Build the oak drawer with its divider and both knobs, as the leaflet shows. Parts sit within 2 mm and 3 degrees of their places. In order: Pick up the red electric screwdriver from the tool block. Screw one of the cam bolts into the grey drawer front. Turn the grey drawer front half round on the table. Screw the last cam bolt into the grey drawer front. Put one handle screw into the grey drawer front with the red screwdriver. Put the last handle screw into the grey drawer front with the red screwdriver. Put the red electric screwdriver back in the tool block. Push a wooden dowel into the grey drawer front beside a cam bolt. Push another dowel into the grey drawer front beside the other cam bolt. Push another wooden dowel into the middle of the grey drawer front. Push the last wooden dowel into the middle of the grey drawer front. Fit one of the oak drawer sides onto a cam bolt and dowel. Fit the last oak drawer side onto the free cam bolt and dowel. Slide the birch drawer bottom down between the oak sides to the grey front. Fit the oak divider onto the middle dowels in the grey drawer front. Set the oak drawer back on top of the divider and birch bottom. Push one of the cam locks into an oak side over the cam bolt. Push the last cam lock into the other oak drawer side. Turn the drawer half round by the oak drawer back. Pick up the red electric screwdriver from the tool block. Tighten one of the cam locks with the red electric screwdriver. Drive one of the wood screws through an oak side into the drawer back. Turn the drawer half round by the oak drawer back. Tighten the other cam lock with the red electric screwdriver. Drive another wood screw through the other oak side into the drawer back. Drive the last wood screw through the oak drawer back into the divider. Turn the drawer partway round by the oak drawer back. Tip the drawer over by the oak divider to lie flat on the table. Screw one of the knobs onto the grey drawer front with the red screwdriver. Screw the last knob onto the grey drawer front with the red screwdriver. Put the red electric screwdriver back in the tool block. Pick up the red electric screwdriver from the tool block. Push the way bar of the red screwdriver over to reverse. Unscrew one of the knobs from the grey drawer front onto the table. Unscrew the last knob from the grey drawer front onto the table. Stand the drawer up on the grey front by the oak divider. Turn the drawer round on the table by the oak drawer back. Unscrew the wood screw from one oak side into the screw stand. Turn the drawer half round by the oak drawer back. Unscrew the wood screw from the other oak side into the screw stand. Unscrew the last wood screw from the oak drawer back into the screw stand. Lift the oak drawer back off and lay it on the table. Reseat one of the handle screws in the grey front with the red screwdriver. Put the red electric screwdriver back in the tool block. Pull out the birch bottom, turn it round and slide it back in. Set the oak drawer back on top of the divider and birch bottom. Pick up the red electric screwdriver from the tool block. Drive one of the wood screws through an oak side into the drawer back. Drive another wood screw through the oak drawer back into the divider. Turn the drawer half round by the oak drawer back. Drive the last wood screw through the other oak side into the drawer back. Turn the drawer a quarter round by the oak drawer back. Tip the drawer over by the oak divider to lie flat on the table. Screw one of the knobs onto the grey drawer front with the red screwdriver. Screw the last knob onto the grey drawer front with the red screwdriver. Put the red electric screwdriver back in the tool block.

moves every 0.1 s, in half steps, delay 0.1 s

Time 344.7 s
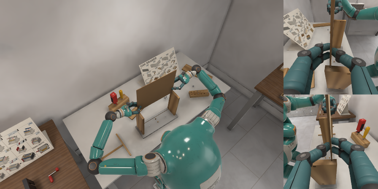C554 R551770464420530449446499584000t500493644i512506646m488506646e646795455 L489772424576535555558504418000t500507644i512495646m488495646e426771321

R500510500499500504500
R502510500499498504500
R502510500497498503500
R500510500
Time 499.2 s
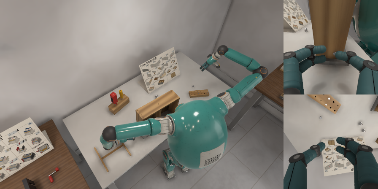C554 R623774519468593517425486435024t500479646i512521647m488520647e701736467 L478831406582514556556500417018t500518630i512483631m488483631e447750361

L500500500
hold
Lt500507506i500494506m500493506
Lt500523515i500476515m500476515
Lt500542517i500456517m500456517
Lt500546510i500452509m500452509
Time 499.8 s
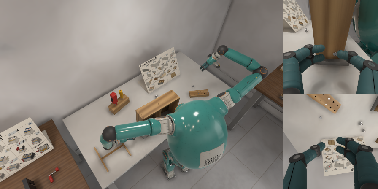C554 R623774519468593517425486435024t500479646i512521647m488520647e701736467 L478830406582514555556500417033t500526637i512475638m488475638e446750361

Lt500535501i500466501
Lt500519497i500483497m500483497
hold
hold
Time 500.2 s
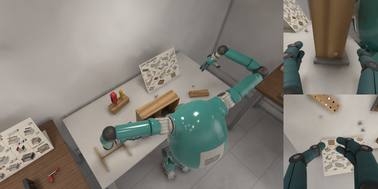C554 R623774519468593517425486435024t500479646i512521647m488520647e701736467 L478830406582514555556500417126t500573646i512428647m488429647e446750361

Li500499500 B499500500
B491503500
B477509500
B464514500
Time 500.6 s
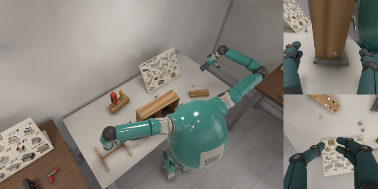C554 R623774519468593517425486435024t500479646i512521647m488520647e701736465 L478830405582514555556500417126t500575645i512426646m488426646e447750360

B458516500
B461514500
B474510500
B490504500
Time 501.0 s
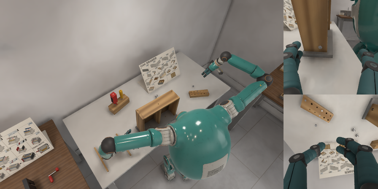C554 R623773502468593517425486435024t500479646i512521647m488520647e701736448 L478830389582513555556501417126t500575645i512426647m488426646e447750343

hold
hold
hold
hold
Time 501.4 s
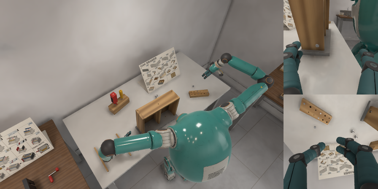C554 R623774498468593517425486435024t500479646i512521647m488520647e701736446 L478830385582514556556500417126t500575645i512426647m488426646e447750340

hold
hold
hold
hold
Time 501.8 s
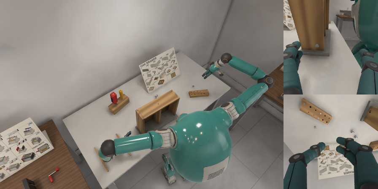C554 R623774498468593517425486435024t500479646i512521647m488520647e701736446 L478830385582514555556500417126t500575645i512426647m488426646e447750340

hold
L500484500t500494500i500506500m500506500
L500462500t500491501i500505501m500504501
L500432500t500495502m500504501
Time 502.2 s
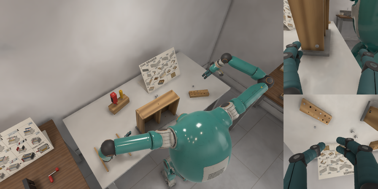C554 R624774498468593517425486435024t500479646i512521647m488520647e701736446 L478830385582513555556500417126t500575645i512426647m488426646e447749340

L500406500t500499500i500502500m500502500
L500388502t500498499i500503499m500504499
L501380502t500498499i500503499m500503499
L502378500t500497499i500503499m500504499
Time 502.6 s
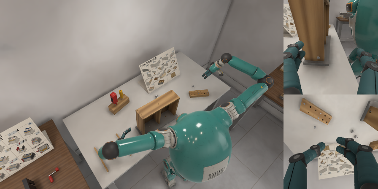C554 R624774498468593517425486435024t500479646i512521647m488520647e701736446 L478811385582514556556500417118t500568646i512433647m488433647e454735330

L500380500t500499500i500499500m500501500e562438447
L500384500t500497501i500503501m500503501e561450451
L501388502502502499500t500499500i500502500m500501500e557458460
L511396507508512502500t500499500i500503500m500503500e543470473
